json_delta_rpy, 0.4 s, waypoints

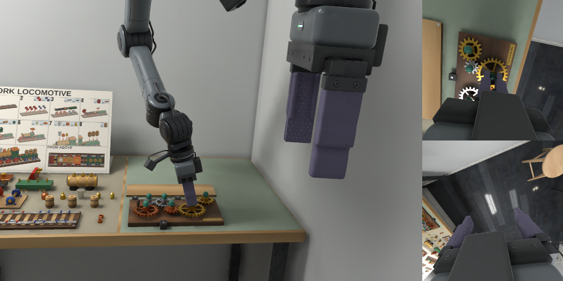R 303 -437 414, 0 0 -100, 0 -100 0, 94. L 191 195 56, 25 4 -97, 14 -99 0, 14. Base. Camera 192 -791 514, 4 96 -28, 100 -2 7

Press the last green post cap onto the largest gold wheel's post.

{"right": {"position": {"x": 0.0, "y": -0.2, "z": 0.7}}, "left": {"position": {"x": 1.1, "y": -0.2, "z": 2.0}, "rotation": {"roll": 0.1, "pitch": 0.4, "yaw": 0.1}, "grip": 0.31}, "base": {"forward": 0.0, "left": -0.1, "turn_left": 0.0}}
